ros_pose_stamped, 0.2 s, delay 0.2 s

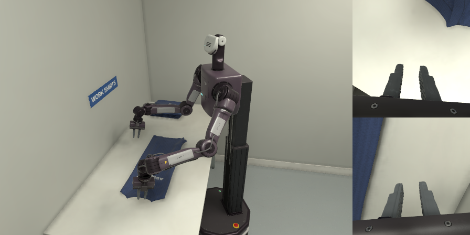R 599 -244 922, 21 0 -98, 98 -1 21, 24. L 596 385 922, 21 0 -98, -98 -1 -21, 24. Base. Camera 553 1379 1909, -15 -87 -47, -98 19 -4
right_pose: {position: {x: 0.5991, y: -0.2444, z: 0.9220}, orientation: {x: 0.705, y: 0.701, z: 0.073, w: 0.076}}
right_gripper: {position: 0.0239}
left_pose: {position: {x: 0.5960, y: 0.3845, z: 0.9219}, orientation: {x: -0.707, y: 0.699, z: -0.073, w: 0.074}}
left_gripper: {position: 0.0240}
base: {forward: 0.0000, left: 0.0000, turn_left: 0.000}

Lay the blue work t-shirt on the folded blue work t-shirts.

right_pose: {position: {x: 0.5962, y: -0.2398, z: 0.9221}, orientation: {x: 0.755, y: 0.649, z: 0.068, w: 0.067}}
right_gripper: {position: 0.0560}
left_pose: {position: {x: 0.5803, y: 0.3550, z: 0.9215}, orientation: {x: -0.737, y: 0.670, z: -0.065, w: 0.068}}
left_gripper: {position: 0.0560}
base: {forward: 0.0000, left: 0.0001, turn_left: 0.000}
